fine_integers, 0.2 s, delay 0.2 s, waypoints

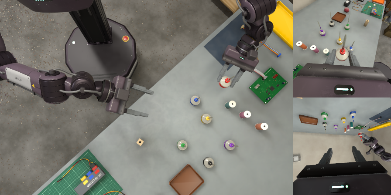R 512 289 249, 28 87 -41, -95 30 0, 64. L 440 591 152, 66 -37 -66, -49 -87 0, 41. Camera 607 281 994, -15 1 -99, 8 100 0
51196,28940,24910,-12271,16854,8018,6439,43996,59051,15233,25959,-6730,11825,4059

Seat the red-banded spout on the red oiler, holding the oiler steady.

51188,28935,24891,-12287,16815,8064,6439,40845,66301,10381,27030,-4638,12265,133
